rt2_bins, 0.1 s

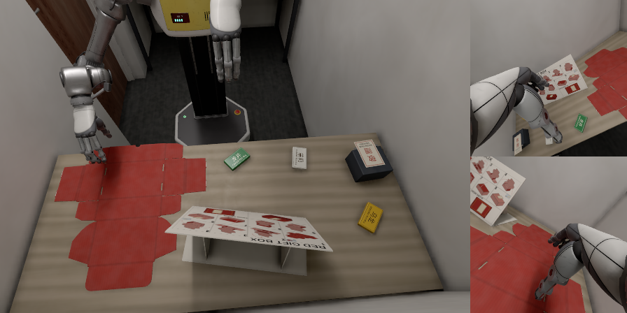R 586 -337 171, 25 14 -96, 97 -1 25, 104, tips 9 -10 133, 25 112 135, 6 113 135, -11 113 131. L 552 92 473, 0 1 -100, -100 0 0, 104, tips 9 10 133, 25 -112 135, 6 -113 135, -11 -113 131. Base. Camera 1072 78 899, -48 4 -88, 9 100 -1

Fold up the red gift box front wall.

0 128 128 128 128 128 128 0 128 128 128 128 128 128 128 128 128 128 128 128 128 129 128 128 128 128 0 128 128 128 128 128 128 128 128 128 128 128 128 124 121 128
